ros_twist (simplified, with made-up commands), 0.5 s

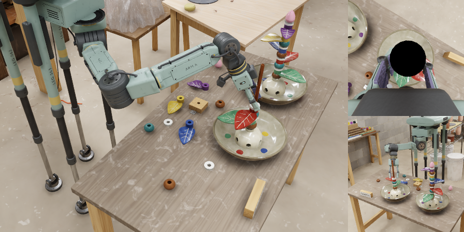R 863 115 202, 42 24 -87, 50 -87 0, 50. Base. Camera 1155 -851 998, -40 63 -67, 84 55 0

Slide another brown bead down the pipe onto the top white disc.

twist: {linear: {x: -0.032, y: -0.021, z: 0.033}, angular: {x: 0.01, y: -0.01, z: 0.00}}
gripper: {position: 0.050}
cmd_vel: {linear: {x: 0.000, y: 0.000}, angular: {z: 0.000}}
